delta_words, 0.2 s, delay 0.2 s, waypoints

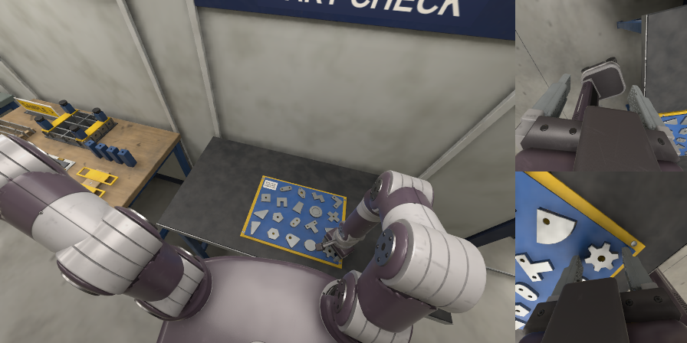R 298 851 238, 0 100 1, 47 1 -88, 65. L -427 690 211, 0 100 0, 65 0 76, 94. Base. Camera 885, 0 80 60, 100 0 0

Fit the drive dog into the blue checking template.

R right 10 up 66 near 6 tipaway 0 L left 1 B500500500
